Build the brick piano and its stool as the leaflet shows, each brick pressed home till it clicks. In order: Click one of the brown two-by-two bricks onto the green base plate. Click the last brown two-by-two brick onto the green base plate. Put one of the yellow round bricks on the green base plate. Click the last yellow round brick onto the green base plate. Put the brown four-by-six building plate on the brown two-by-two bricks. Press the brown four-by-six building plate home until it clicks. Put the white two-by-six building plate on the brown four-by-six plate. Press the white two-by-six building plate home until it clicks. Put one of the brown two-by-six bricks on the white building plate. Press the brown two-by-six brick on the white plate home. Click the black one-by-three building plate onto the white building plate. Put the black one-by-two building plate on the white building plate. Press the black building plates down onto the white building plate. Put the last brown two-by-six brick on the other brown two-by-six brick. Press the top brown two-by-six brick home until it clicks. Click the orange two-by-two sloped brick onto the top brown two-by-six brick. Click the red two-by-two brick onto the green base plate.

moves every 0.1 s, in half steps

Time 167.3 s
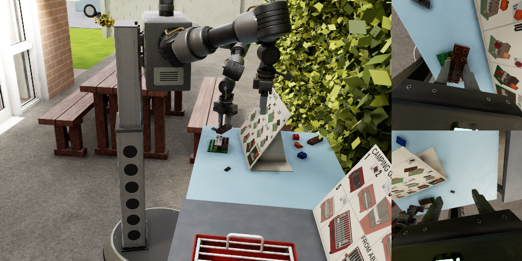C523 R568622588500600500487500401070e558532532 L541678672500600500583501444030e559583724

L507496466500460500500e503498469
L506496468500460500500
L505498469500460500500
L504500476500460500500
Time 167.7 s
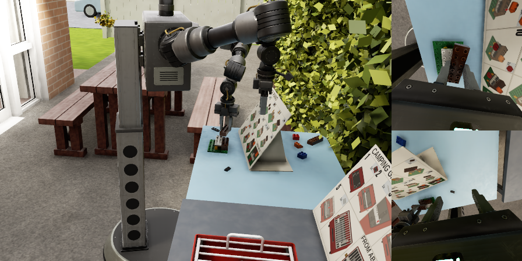C523 R568622588500600500487500401070e558532532 L542678666499600500595501469030e559583718

L503504479500462500500
L503512479500470500500
L505522478500482500500
L504532482
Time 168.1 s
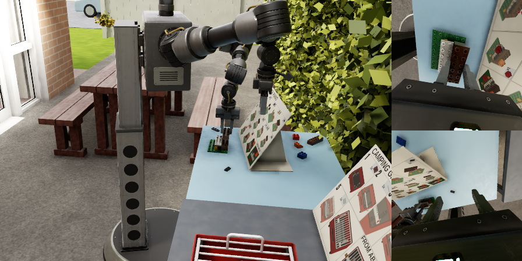C523 R568622588500600500487500401070e558532532 L543681662499600500599501487030e559586715

L502538490
L501526498
hold
hold
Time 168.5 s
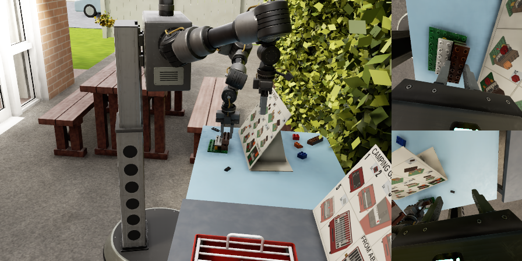C523 R568622588500600500487500401070e558532532 L543685661499600500599501487030e558590714

hold
hold
L500500500
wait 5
L498502499
L496504500
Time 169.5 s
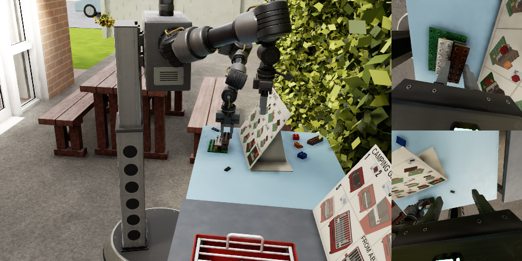C523 R568622588500600500487500401070e558532532 L543685661499600500599501487030e558590714

L496504500
L496504500
hold
L498502499
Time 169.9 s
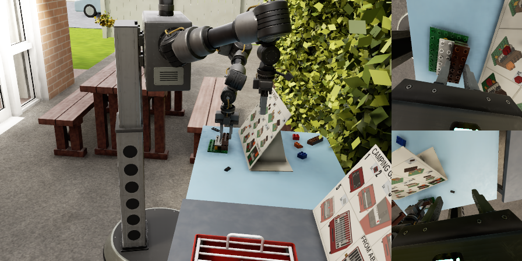C523 R568622588500600500487500401070e558532532 L542686661499600500599501487030e558591714

L500502500
L500504500
L500506500
L500508500
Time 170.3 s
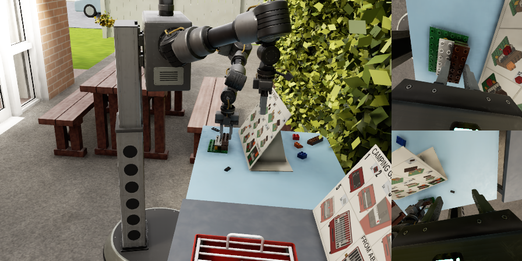C523 R568622588500600500487500401070e558532532 L542687661499600500599501487030e558591713

L500512500
L500514500
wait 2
L500512500
L500510500
hold
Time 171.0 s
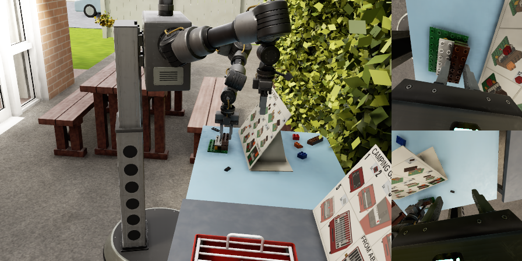C523 R568622588500600500487500401070e558532532 L542687661499600500599501487030e558591713

L500508500
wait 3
L500500500
L500492500
L502488501
L502488501
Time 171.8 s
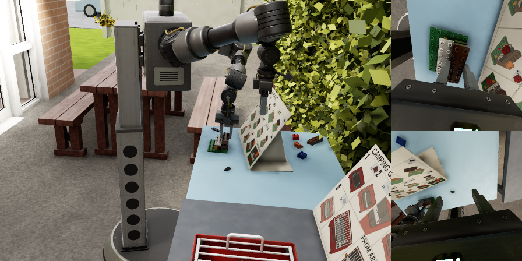C523 R568623588500600500487500401070e558532532 L542686661499600500599501487030e558591714

hold
L500500500
L500504500
L500504500
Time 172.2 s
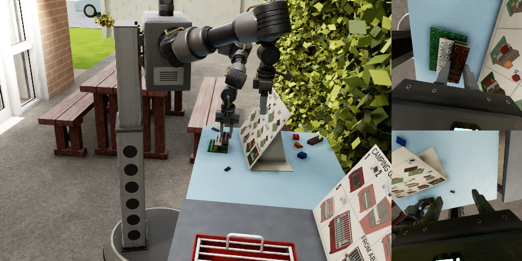C523 R568622588500600500487500401070e558532532 L542685661499600500599501487030e558590714

hold
hold
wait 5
L500502500
L497504501
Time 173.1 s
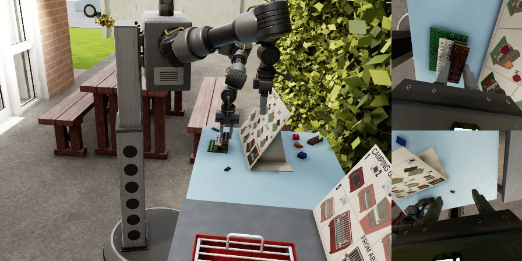C523 R568622588500600500487500401070e558532532 L542685661499600500599501487030e558590714

L497506501
L497506501
hold
hold
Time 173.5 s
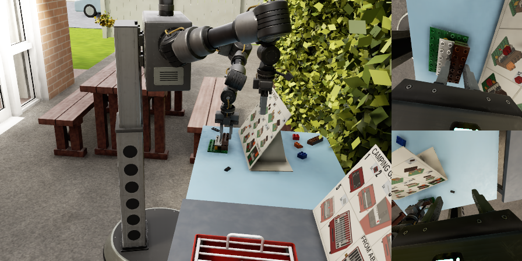C523 R568622588500600500487500401070e558532532 L542687661499600500599501487030e558591714

L498502499
L498504499
L500506500
L500508500e501500498
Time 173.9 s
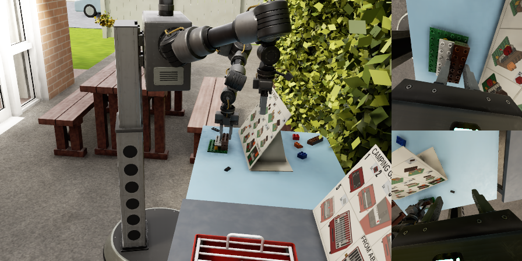C523 R568622588500600500487500401070e558532532 L542687661499600500599501487030e558592714

L500512500
L500514500
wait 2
L500510500
L500508500
hold
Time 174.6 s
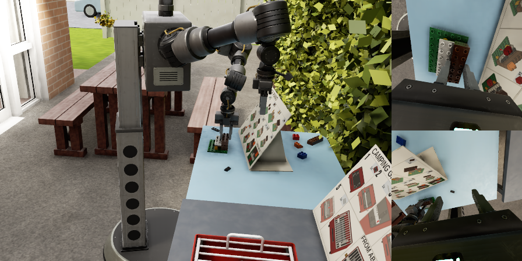C523 R568622588500600500487500401070e558532532 L542687661499600500599501487030e558591713

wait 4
L500508500500500500510
hold
hold
hold
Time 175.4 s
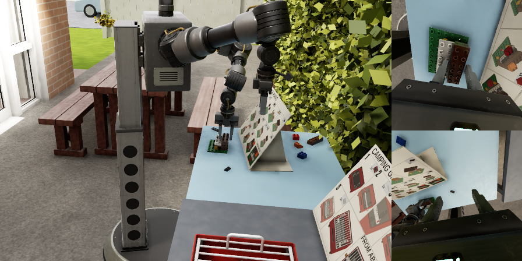C523 R568622588500600500487500401070e558532532 L542688661499600500599501487040e558592713

hold
hold
L500488500
L500470500
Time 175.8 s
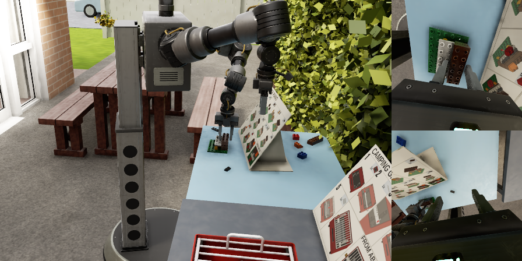C523 R568622588500600500487500401070e558532532 L542687661499600500599501487040e558591713

L500464500
L500478500
L498494499
hold
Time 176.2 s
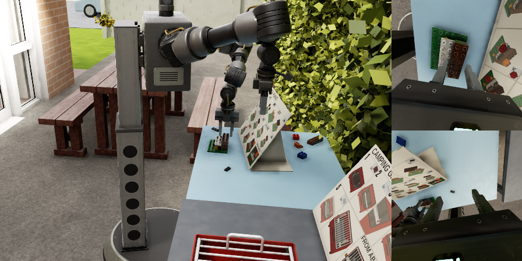C523 R568622588500600500487500401070e558532532 L542683661499600500599501487040e559588713

L500500500500500500471
hold
hold
hold
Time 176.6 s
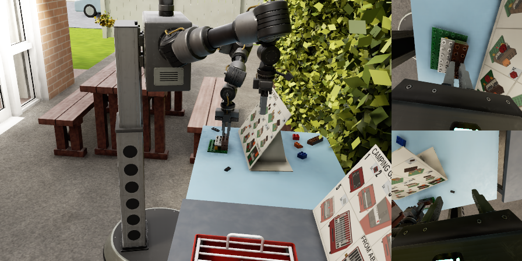C523 R568622588500600500487500401070e558532532 L542683661499600500599501487011e559588713

L500502500
L500504500
L500510500
L498514499
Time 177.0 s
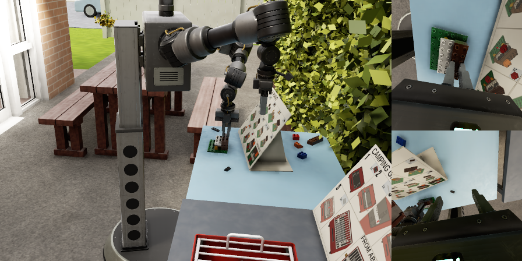C523 R568622588500600500487500401070e558532532 L542684661499600500599501487011e558589713

L498518499
L498518499
L500524500
L500530500
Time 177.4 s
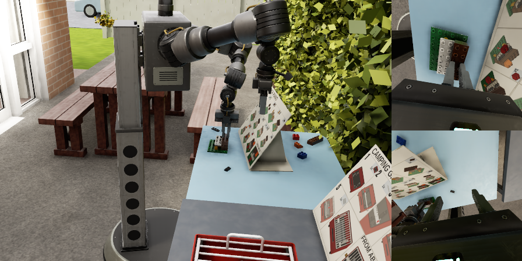C523 R568622588500600500487500401070e558532532 L542685661500600500599500487012e558590713

L500534500
hold
hold
L500520500
L500512500
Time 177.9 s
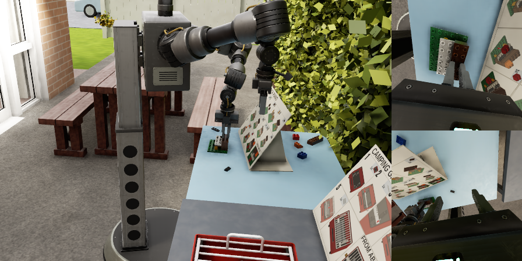C523 R568622588500600500487500401070e558532532 L542685661500600500599500487012e558590713

L500506500
L500502500
hold
hold
hold
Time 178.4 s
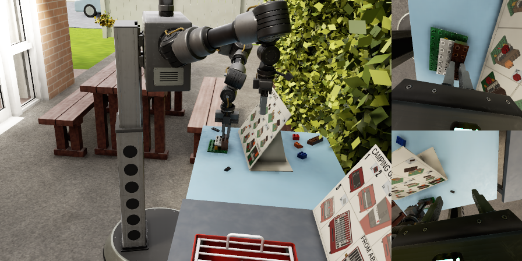C523 R568622588500600500487500401070e558532532 L542685661499600500599501487012e558590713

hold
L497478507
L496458518500502500508
L494460532500510500500e508462530
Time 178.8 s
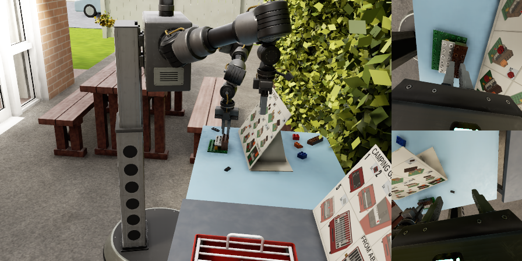C523 R568622588500600500487500401070e558532532 L541680663500600500599500486019e559587715

L491482549500520500519e504476541
L487502573500530500500e497490565
L484514594500536500512e491500588
L483518606500540500500
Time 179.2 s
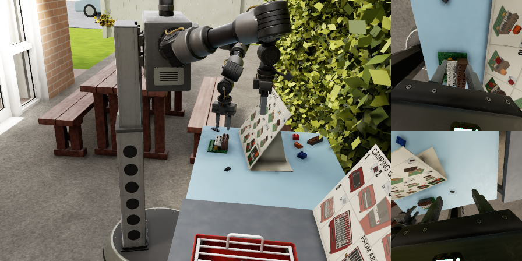C523 R568622588500600500487500401070e558532532 L539680678500600500594500465043e558584727

L481518610500540500512
L481518610500540500500
L481518610502540501510
L482518604502538501500
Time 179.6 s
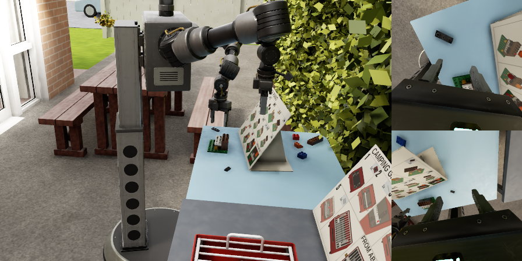C523 R568622588500600500487500401070e558532531 L535684700500600501581501441066e552586749

L483516591500534500504e456496594
L486512570499526502500
L490508551500518500500
L495504526500510500500
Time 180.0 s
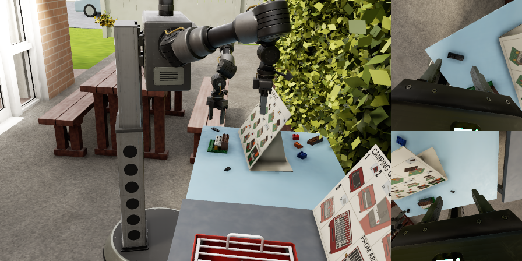C523 R568622588500600500487500401070e558532532 L532686713500600500570501428070e544585764

hold
hold
hold
hold
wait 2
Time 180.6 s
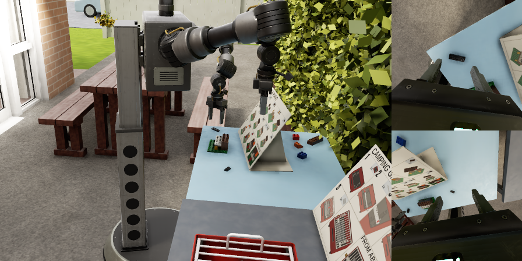C523 R568622588500600500487500401070e558532532 L532686714500600500569501428070e543585765

L498518499
L497536497
L497544497500498500500
L499540497
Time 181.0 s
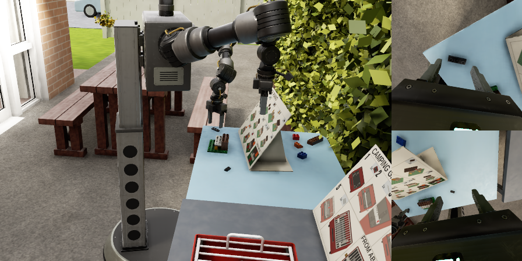C523 R568622588500600500487500401070e558532532 L532693713499600500570501428070e542590765

L498536499
L497530501
L500516500
hold
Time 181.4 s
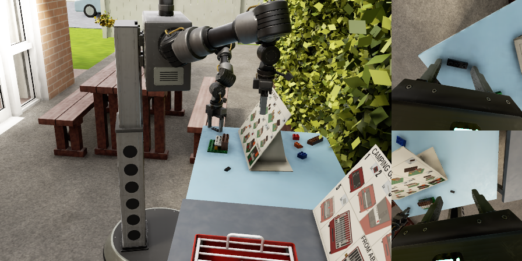C523 R568622588500600500487500401070e558532532 L532698713500600500570501428070e541594764

L500500500
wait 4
L500500500500500500460
L500500500500500500460
L500500500500500500460
hold
hold
L500500500500500500460
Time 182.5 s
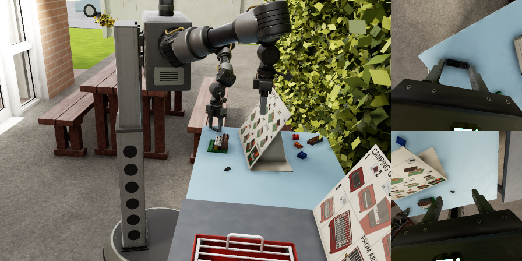C523 R568622588500600500487500401070e558532532 L532698713500600500570501428050e541594765

L500500500500500500460
L500500500500500500490
L500500500500500500490
L498500499500500500490
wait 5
L501470498
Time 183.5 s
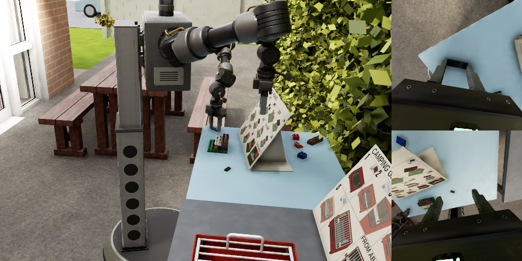C523 R568622588500600500487500401070e558532532 L532698713500600500570501428046e541594764

L501444494500502500500
L502440481500508500500
L500454465502514501500e536468459
L500468445502524501500e546478433
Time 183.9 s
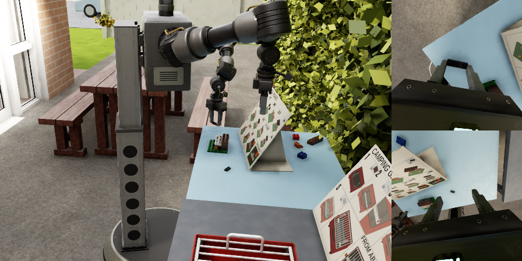C523 R568622588500600500487500401070e558532532 L532687709500600500566500425046e545588761

L502478428500534500500e547486416
L504482418500540500500
L502482413500540500490
L503480411500540500463
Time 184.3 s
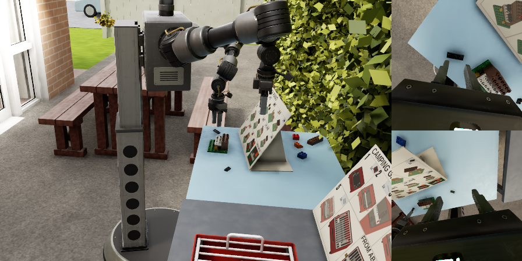C523 R568622588500600500487500401070e558532532 L532683694500600501546501411036e554585744

L501484428500532500500
L501492463
hold
hold
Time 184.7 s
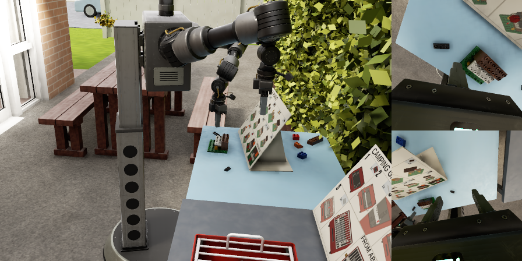C523 R568623587500600500487500401070e558532532 L533681685500600501533501405000e557584733

L499508522500494500526
L498514539500486500540
L499518552500482500540
L500520555498480499540
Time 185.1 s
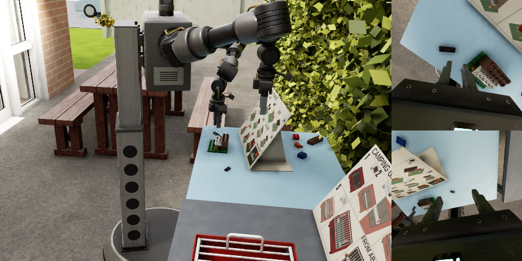C523 R568623588500600500487500401070e558532532 L533683691500600501539501408032e555586740

L498518548498484499538
L499512537500488500500
L501506518500494500500
hold
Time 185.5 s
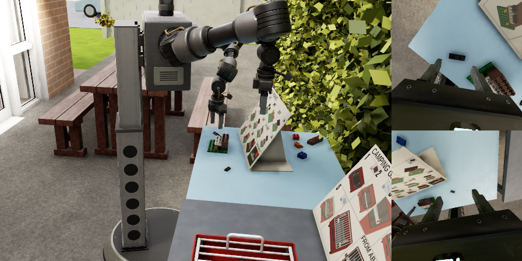C523 R568622588500600500487500401070e558532532 L532686698500600500547500412070e551588749

L500500500
hold
hold
hold
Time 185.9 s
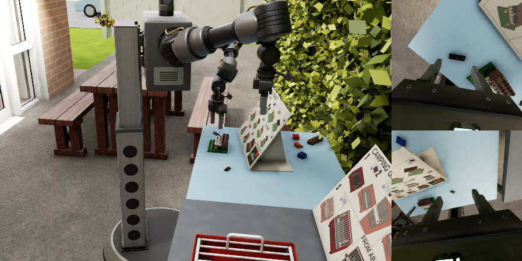C523 R568622588500600500487500401070e558532532 L533686698500600500547500412070e551588749

hold
hold
L498518499500496500500
L498536499498494499500
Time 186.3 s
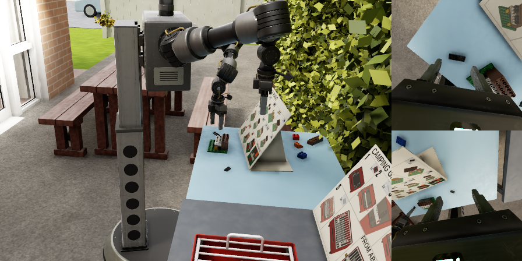C523 R568622588500600500487500401070e558532532 L532688698500600500549500413070e551589749

L497544501500494500500
L497540501500496500500
L498534499
L498528499
